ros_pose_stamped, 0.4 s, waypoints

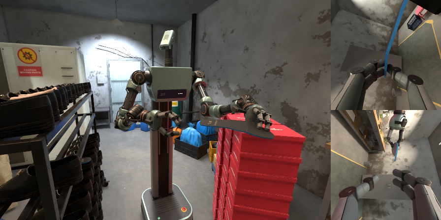R 614 -193 212, 83 54 -11, 10 4 99, 29, tips 0 -24 146, 12 23 146, -12 22 147. L 804 28 240, 78 -60 -20, -29 -6 -96, 0, tips 0 8 145, 12 -7 146, -12 -8 146. Camera 1129 -439 407, -91 35 -21, 36 93 0
right_pose: {position: {x: 0.6137, y: -0.1925, z: 0.2116}, orientation: {x: 0.360, y: 0.650, z: 0.591, w: 0.313}}
right_gripper: {position: 0.0294}
right_thumb: {thumb_x: 0.0000, thumb_y: -0.0239, thumb_z: 0.1456}
right_index: {index_x: 0.0115, index_y: 0.0228, index_z: 0.1464}
right_middle: {middle_x: -0.0115, middle_y: 0.0224, middle_z: 0.1468}
left_pose: {position: {x: 0.8042, y: 0.0279, z: 0.2395}, orientation: {x: -0.420, y: 0.650, z: -0.596, w: 0.214}}
left_gripper: {position: 0.0000}
left_thumb: {thumb_x: 0.0000, thumb_y: 0.0082, thumb_z: 0.1451}
left_index: {index_x: 0.0115, index_y: -0.0075, index_z: 0.1461}
left_middle: {middle_x: -0.0115, middle_y: -0.0078, middle_z: 0.1462}

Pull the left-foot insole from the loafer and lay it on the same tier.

right_pose: {position: {x: 0.6182, y: -0.1538, z: 0.2396}, orientation: {x: 0.339, y: 0.589, z: 0.694, w: 0.237}}
right_gripper: {position: 0.0295}
right_thumb: {thumb_x: 0.0000, thumb_y: -0.0238, thumb_z: 0.1459}
right_index: {index_x: 0.0115, index_y: 0.0231, index_z: 0.1468}
right_middle: {middle_x: -0.0115, middle_y: 0.0228, middle_z: 0.1469}
left_pose: {position: {x: 0.8040, y: 0.0282, z: 0.2396}, orientation: {x: -0.419, y: 0.650, z: -0.597, w: 0.214}}
left_gripper: {position: 0.0005}
left_thumb: {thumb_x: 0.0000, thumb_y: -0.0060, thumb_z: 0.1381}
left_index: {index_x: 0.0115, index_y: 0.0038, index_z: 0.1409}
left_middle: {middle_x: -0.0115, middle_y: 0.0045, middle_z: 0.1408}
